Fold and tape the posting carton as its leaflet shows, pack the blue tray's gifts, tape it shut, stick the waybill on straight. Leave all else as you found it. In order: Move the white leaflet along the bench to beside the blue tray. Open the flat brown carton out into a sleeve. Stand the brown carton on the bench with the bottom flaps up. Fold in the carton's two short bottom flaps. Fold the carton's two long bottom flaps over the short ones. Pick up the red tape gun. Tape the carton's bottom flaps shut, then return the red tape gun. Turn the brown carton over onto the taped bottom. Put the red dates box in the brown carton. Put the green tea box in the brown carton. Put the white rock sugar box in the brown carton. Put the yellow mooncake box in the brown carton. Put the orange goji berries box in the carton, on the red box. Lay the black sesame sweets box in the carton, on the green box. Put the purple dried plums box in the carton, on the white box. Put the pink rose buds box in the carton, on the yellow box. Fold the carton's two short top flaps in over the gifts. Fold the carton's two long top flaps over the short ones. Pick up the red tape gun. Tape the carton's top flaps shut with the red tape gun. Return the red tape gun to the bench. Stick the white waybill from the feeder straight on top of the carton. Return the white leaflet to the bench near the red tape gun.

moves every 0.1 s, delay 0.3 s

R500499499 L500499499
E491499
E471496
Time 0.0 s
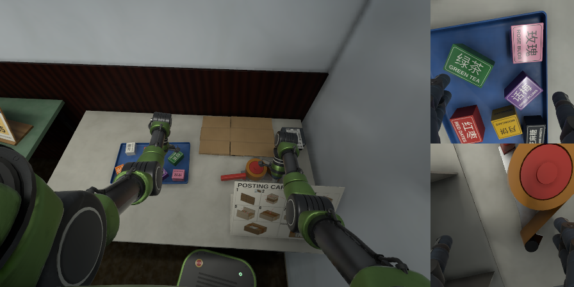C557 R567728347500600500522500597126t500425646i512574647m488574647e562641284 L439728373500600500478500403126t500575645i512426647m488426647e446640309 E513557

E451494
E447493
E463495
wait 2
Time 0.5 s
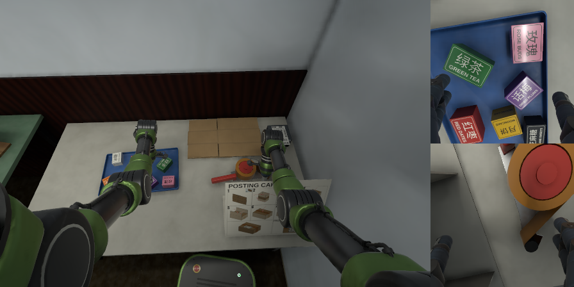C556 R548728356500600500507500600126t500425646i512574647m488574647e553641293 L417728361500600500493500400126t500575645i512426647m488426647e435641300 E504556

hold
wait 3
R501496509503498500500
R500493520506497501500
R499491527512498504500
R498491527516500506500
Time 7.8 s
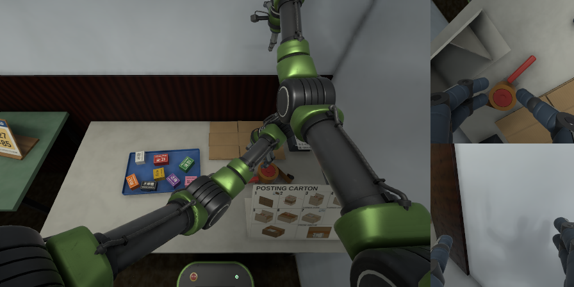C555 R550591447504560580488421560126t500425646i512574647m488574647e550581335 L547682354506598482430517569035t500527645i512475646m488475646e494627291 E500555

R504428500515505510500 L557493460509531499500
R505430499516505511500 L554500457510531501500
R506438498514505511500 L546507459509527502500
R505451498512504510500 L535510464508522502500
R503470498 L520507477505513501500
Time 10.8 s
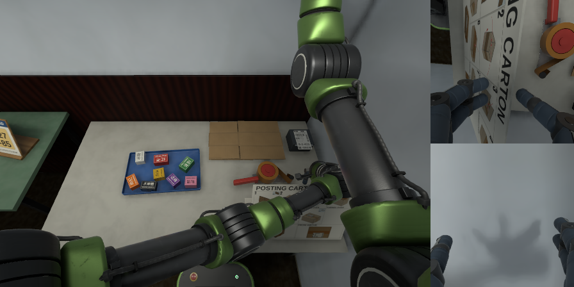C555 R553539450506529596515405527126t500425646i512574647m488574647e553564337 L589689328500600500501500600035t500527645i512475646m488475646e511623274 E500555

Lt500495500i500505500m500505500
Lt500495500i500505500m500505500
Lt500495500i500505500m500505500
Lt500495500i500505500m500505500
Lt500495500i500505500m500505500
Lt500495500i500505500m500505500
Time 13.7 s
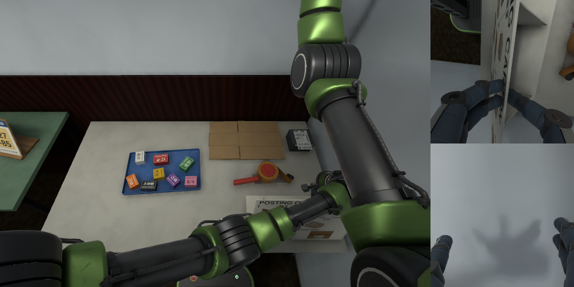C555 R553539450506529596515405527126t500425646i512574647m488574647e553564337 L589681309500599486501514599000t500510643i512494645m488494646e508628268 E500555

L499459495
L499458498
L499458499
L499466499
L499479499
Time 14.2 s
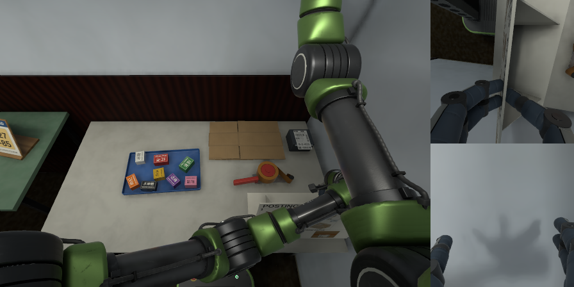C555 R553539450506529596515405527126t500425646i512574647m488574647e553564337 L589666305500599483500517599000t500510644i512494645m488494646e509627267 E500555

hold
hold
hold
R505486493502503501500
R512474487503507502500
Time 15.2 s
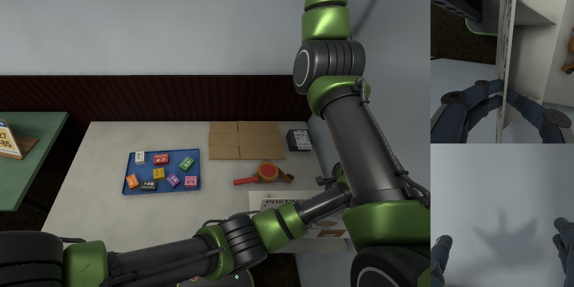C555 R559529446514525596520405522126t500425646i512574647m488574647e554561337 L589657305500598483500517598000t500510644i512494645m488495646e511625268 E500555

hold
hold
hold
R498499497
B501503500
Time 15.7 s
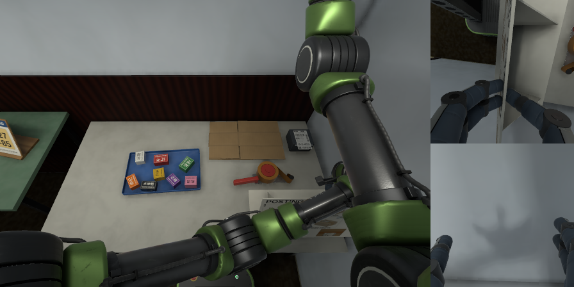C555 R561526444518524596522404520126t500425646i512574647m488574647e554560337 L589657305500598483500517598000t500510644i512494645m488495646e511625268 E500555

B503512500
B506525500
L494497500 B510537500
B513548500
B514555500
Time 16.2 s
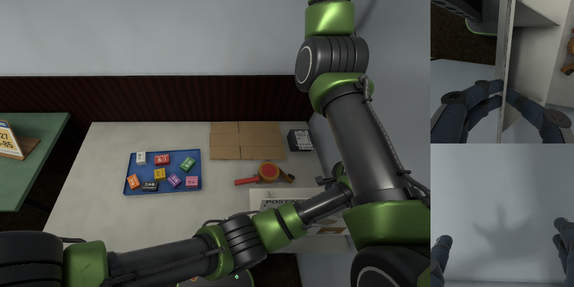C555 R560526444517524596523405519126t500425646i512574647m488574647e553560338 L588658305500599483500517599000t500510644i512494645m488495646e510625268 E500555

B515560500
B515560500
B515558499
B514552499
B512545500
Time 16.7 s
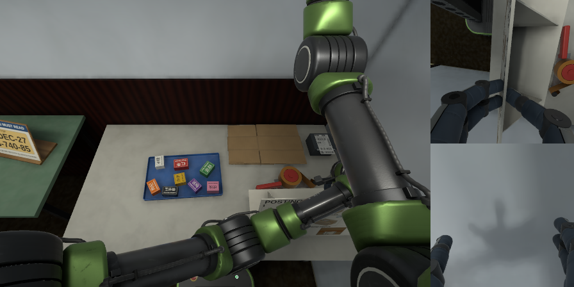C555 R560526444517524596522404520126t500425646i512574647m488574647e558560336 L589657305500598482500518598000t500510644i512495645m488495645e515625267 E500555

B509535501
B506523500
B502510500
hold
hold
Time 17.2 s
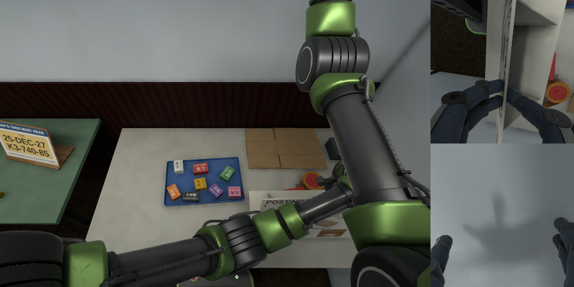C555 R561526444518524596522404520126t500425646i512574647m488574647e557560336 L590657304501598482501518598000t500510644i512495645m488495645e514625267 E500555

hold
hold
hold
hold
hold
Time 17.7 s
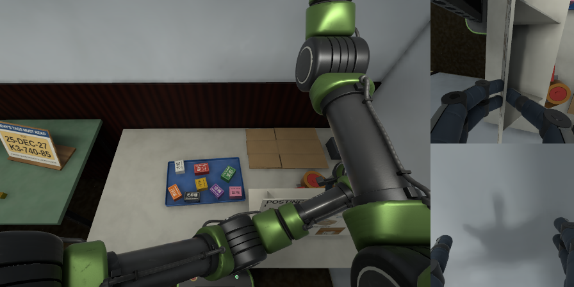C555 R561526444517524596523405519126t500425646i512574647m488574647e553560338 L588657305500599483500517599000t500510644i512495645m488495645e510625268 E500555

hold
hold
hold
hold
L481498508500498500500
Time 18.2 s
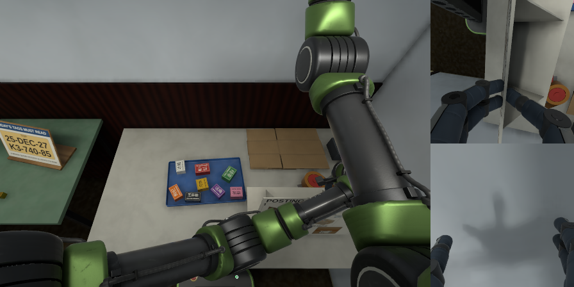C555 R561526444518524596522404520126t500425646i512574647m488574647e555560337 L589657305500598483500517598000t500511644i512495645m488495645e512625268 E500555

L463499518500496500500
L451499524500495500500
L449499525500495500500t500489495i500508497m500509496
R499499498 L450499524500495500500
L451499523500495500500
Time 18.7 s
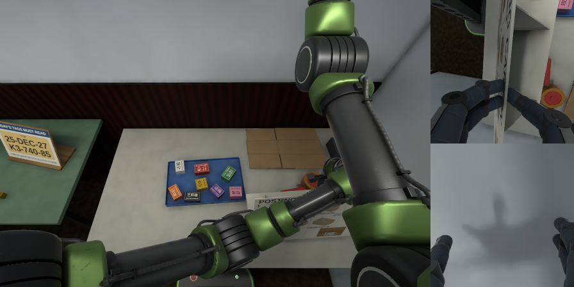C555 R561526444517524596522404520126t500425646i512574647m488574647e554560337 L579657310501598483497517598000t500511645i512495645m488496645e505630270 E500555

L451499522500495501500
L450499522500495501500
L449499522500495501500
L449499523500495500500
L449499523500495500500
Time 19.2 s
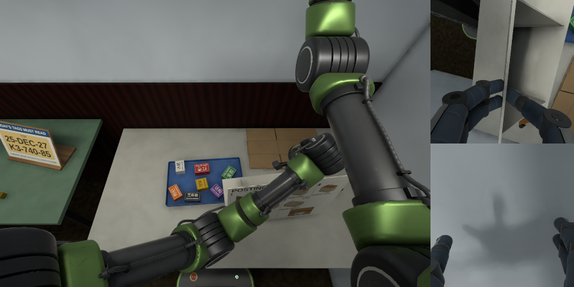C555 R561526444517524596522404520126t500425646i512574647m488574647e555560337 L560657320502598483490518598000t500511644i512495645m488496645e495637272 E500555

L449499522500495501500
L450498522501495501500
L451498522501495501500
L450498522501495500500
L450499522500495500500
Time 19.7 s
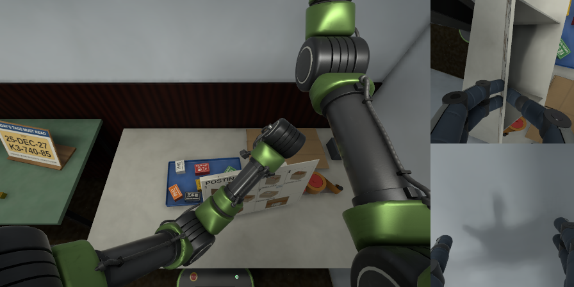C555 R561526444517524596522404520126t500425646i512574647m488574647e555560337 L535657331504598483481518597000t500511645i512495645m488496645e481644275 E500555

L449499522500495500500
L449499522500495501500
L449498522500495501500
L450498522500495500500
L450499522500495500500
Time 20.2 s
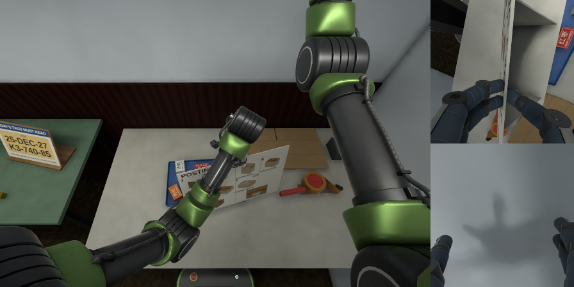C555 R561526444517524596522404520126t500425646i512574647m488574647e555561337 L515657341505598483474518595000t500511645i512495645m488496645e473647277 E500555

L450499522501495500500
L450498522501495500500
L450498522501495501500
L450498523500495501500
L451499523500495501500
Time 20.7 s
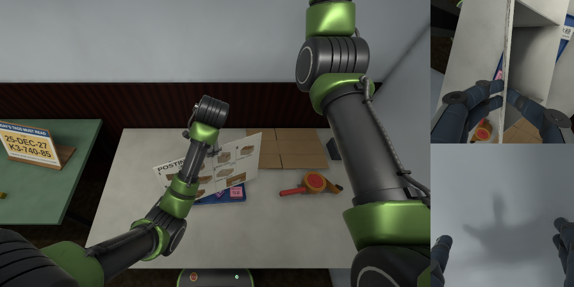C555 R561526444517524596522404520126t500425646i512574647m488574647e555561337 L491657353507598484466518592000t500511645i512495645m488496645e463648280 E500555

L450498523501495500500
L450499522501495500500
L450498522501495500500
L451498522500495500500
L451498522500495500500
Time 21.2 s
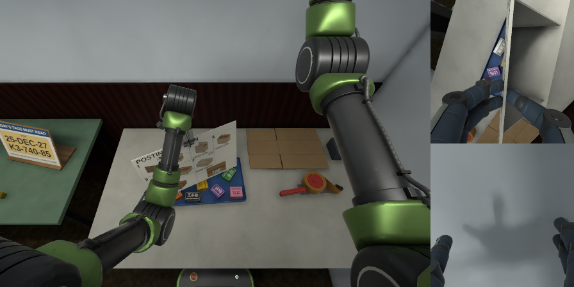C555 R561526444517524596522404520126t500425646i512574647m488574647e555561337 L469657363508598484459518590000t500511645i512495645m488496645e455647286 E500555

L450499522500495501500
L450498522501495501500
L451498522501495501500
L451498522501495500500
L451498522501495500500
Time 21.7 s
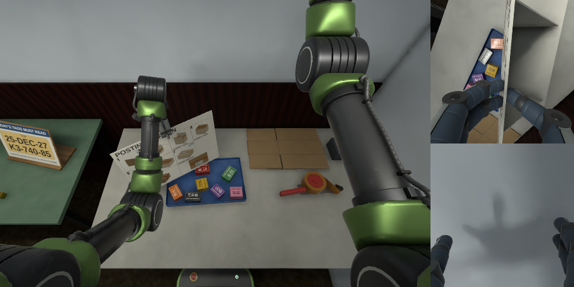C555 R561526444517524596522404520126t500425646i512574647m488574647e555561337 L449657373509598484453518586000t500511645i512495645m488496645e449644291 E500555

L451498522501495500500
L451498522501495501500
L453500522501495501500
L456501520501496501500
L462506517500496500500
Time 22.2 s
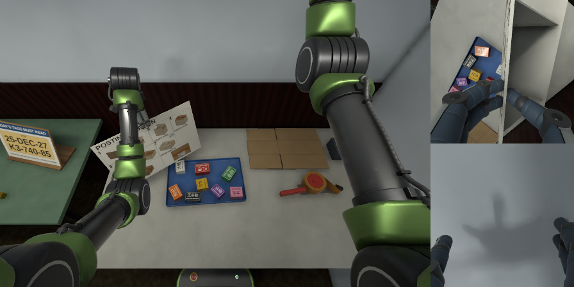C555 R561526444517524596522404520126t500425646i512574647m488574647e555561337 L425657385510598485446518582000t500511645i512495645m488496645e438637301 E500555

L470512513t500488494i500509496
L480520508501498500500
L488526505
L495532501
L499534500
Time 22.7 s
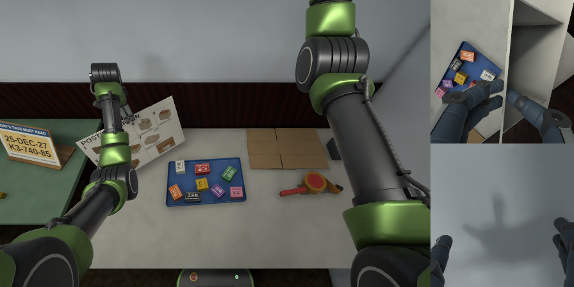C555 R561526444518524596522404520126t500425646i512574647m488574647e556561337 L409662392511598485441518579000t500510644i512495645m488496645e431632306 E500555

L500532499
L500527499
L498521502501500501500
L495515505502500502500
L491509511503500503500
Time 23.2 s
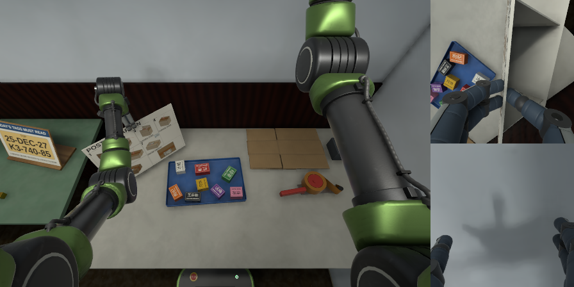C555 R561526444518524596522404520126t500425646i512574647m488574647e556561337 L407677393511598486441518579000t500511644i512495645m488496645e431634304 E500555

L488507515504500503500
L486509518505500503500
L485510520505500503500
L485511519505500503500
L486511518505500503500i500508497m500507497
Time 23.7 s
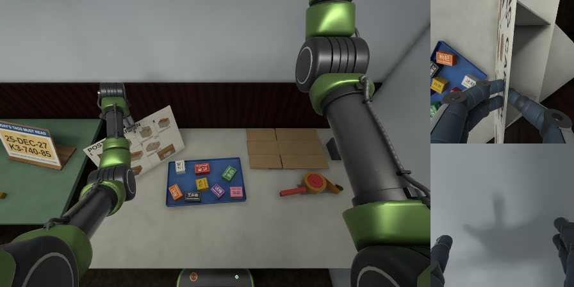C555 R561526444518523596522404519126t500425646i512574647m488574647e555561337 L403682399508599489441513579000t500511644i512496645m488496645e430632306 E500555

L488511516505500503500
L490511514504500503500
L491510513504500503500
L492509511504500503500
L496506506
